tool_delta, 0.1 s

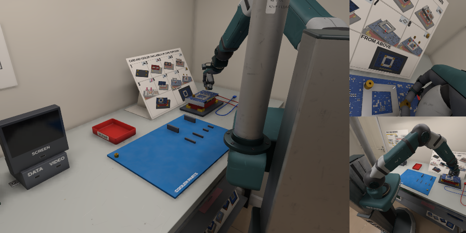R 173 376 1117, 0 100 0, -23 0 97, 2, tips 18 34 106, 19 57 108, 6 45 63. Base. Camera 478, 1 43 90, 100 -2 0

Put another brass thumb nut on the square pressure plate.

R491500509500500502498t500503499i501496498m500500500 B500500500
